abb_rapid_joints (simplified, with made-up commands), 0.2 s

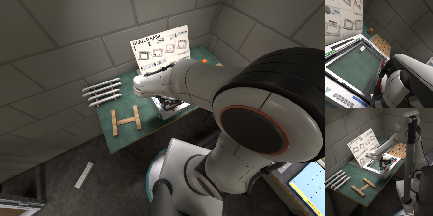R joints -58 9 126 -66 78 103, 391 246 69, 0 -12 -99, 74 -67 8, 18, tips 24 40 155, 24 94 157, 9 64 89, -14 60 80, -31 60 72. Torso joints 470. Base. Camera 2 179 698, 46 15 -87, 32 -95 0
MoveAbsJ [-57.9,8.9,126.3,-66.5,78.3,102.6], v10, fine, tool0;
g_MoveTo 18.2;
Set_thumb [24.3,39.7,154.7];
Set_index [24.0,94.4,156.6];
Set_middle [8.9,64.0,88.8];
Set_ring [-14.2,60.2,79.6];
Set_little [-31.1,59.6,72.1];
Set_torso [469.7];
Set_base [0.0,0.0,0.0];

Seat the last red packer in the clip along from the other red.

MoveAbsJ [-57.9,9.0,126.3,-65.3,77.6,102.2], v30, fine, tool0;
g_MoveTo 3.1;
Set_thumb [24.2,47.6,151.7];
Set_index [25.0,87.6,154.3];
Set_middle [8.9,64.0,88.7];
Set_ring [-14.3,60.5,79.1];
Set_little [-30.2,58.9,72.3];
Set_base [0.1,-0.1,0.0];
